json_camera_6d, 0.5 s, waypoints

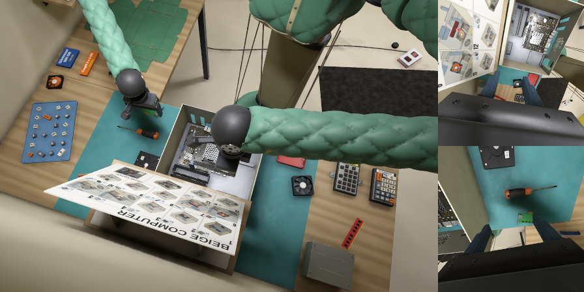R -276 -135 1068, 1 30 95, -98 -19 7, 88. L 30 42 708, 1 36 93, 29 -89 34, 46. Base. Camera 1138, -1 -36 -93
{"right": {"position": [-0.276, -0.135, 1.068], "rotation": [-0.198, 0.935, -0.294, -0.980, -0.186, 0.070], "gripper": 0.088}, "left": {"position": [0.030, 0.042, 0.708], "rotation": [-0.956, -0.271, 0.114, 0.294, -0.894, 0.339], "gripper": 0.046}, "base": [0.000, 0.000, 0.000]}

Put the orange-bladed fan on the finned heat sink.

{"right": {"position": [-0.445, -0.197, 1.136], "rotation": [-0.132, 0.959, -0.252, -0.991, -0.123, 0.051], "gripper": 0.088}, "left": {"position": [0.030, 0.042, 0.708], "rotation": [-0.956, -0.271, 0.115, 0.294, -0.894, 0.338], "gripper": 0.046}, "base": [0.000, 0.000, -0.001]}
